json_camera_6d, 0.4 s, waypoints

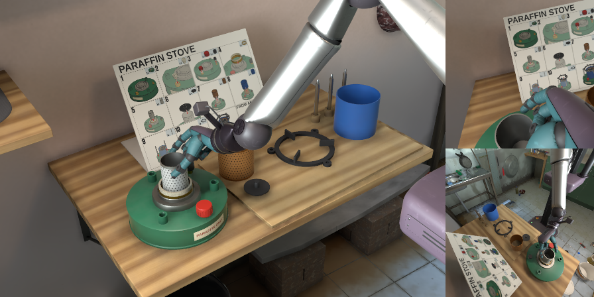R -108 28 1235, -69 65 33, -13 -55 82, 52, tips 16 1 124, 15 93 125, 6 44 72, -10 40 62, -22 39 56. Base. Camera 868, -4 -83 -56
{"arm": {"position": [-0.108, 0.028, 1.235], "rotation": [-0.715, -0.524, -0.462, -0.128, -0.552, 0.824], "gripper": 0.052, "thumb": [0.016, 0.001, 0.124], "index": [0.015, 0.093, 0.125], "middle": [0.006, 0.044, 0.072], "ring": [-0.010, 0.040, 0.062], "little": [-0.022, 0.039, 0.056]}, "base": [0.000, 0.000, 0.000]}

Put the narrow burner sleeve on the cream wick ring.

{"arm": {"position": [-0.096, 0.017, 1.230], "rotation": [-0.716, -0.525, -0.459, -0.123, -0.553, 0.824], "gripper": 0.034, "thumb": [0.014, 0.014, 0.124], "index": [0.015, 0.079, 0.125], "middle": [0.006, 0.043, 0.074], "ring": [-0.010, 0.040, 0.066], "little": [-0.021, 0.039, 0.059]}, "base": [0.000, 0.000, 0.000]}
